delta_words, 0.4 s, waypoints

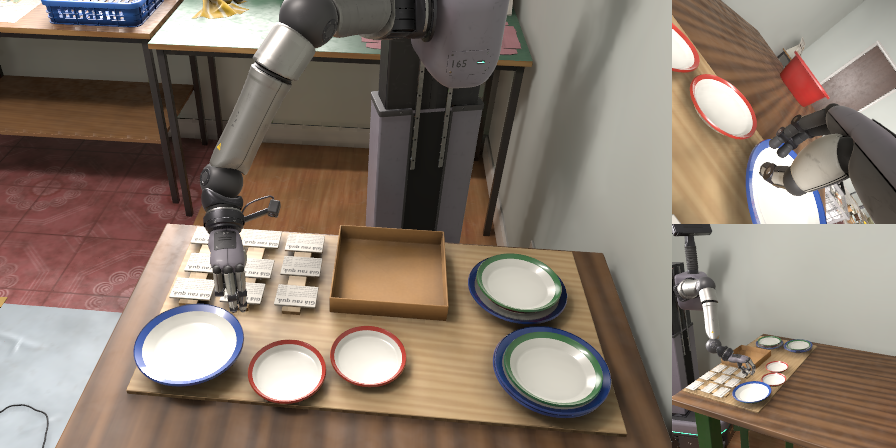R -150 714 696, 5 93 -37, 13 -37 -92, 15, tips 13 25 104, 20 53 105, 6 53 105, -8 34 55. Base. Camera 796, 0 62 78, 100 -1 0

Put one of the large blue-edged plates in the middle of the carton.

R left 79 down 8 away 35 tipnear 10 cw 6 tipright 1 close 1t500500501i500500500m500500500r500500499
